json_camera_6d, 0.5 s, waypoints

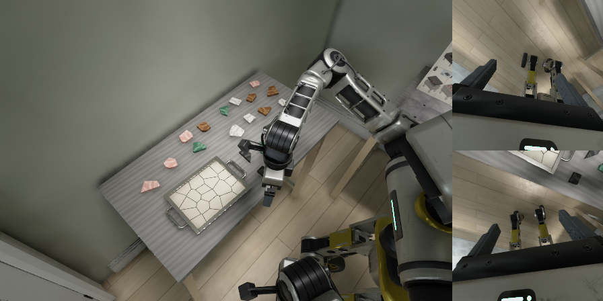R 121 92 789, 0 58 82, 20 -80 56, 110. L 120 324 610, 0 58 82, 20 -80 57, 110. Base. Camera 1766, 0 -58 -82
{"right": {"position": [0.121, 0.092, 0.789], "rotation": [-0.979, -0.167, 0.114, 0.202, -0.800, 0.565], "gripper": 0.110}, "left": {"position": [0.120, 0.324, 0.610], "rotation": [-0.980, -0.166, 0.112, 0.201, -0.800, 0.565], "gripper": 0.110}, "base": [0.000, 0.000, 0.000]}

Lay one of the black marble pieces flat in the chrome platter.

{"right": {"position": [0.121, 0.091, 0.789], "rotation": [-0.979, -0.167, 0.115, 0.203, -0.799, 0.566], "gripper": 0.110}, "left": {"position": [0.120, 0.323, 0.610], "rotation": [-0.980, -0.165, 0.113, 0.200, -0.800, 0.566], "gripper": 0.110}, "base": [0.083, 0.000, -0.002]}
